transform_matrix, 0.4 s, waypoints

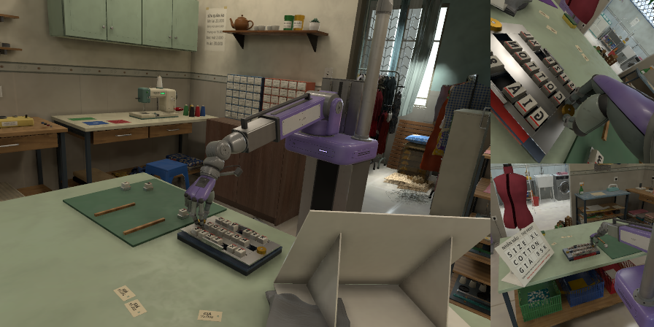R 744 79 46, 0 0 -100, 93 38 0, 17, tips 14 31 121, 24 63 123, 6 63 123, -8 30 76, -18 31 67. Base. Camera 1354 862 518, -68 -68 -27, -72 69 8
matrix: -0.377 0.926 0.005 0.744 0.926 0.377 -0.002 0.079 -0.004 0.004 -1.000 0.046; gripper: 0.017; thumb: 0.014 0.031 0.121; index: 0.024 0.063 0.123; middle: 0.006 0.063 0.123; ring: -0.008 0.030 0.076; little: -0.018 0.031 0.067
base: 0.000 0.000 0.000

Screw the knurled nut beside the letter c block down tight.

matrix: 0.073 0.997 0.000 0.743 0.997 -0.073 -0.003 0.079 -0.003 0.000 -1.000 0.045; gripper: 0.001; thumb: 0.019 0.065 0.105; index: 0.021 0.045 0.117; middle: 0.005 0.044 0.114; ring: -0.008 0.029 0.070; little: -0.016 0.030 0.061
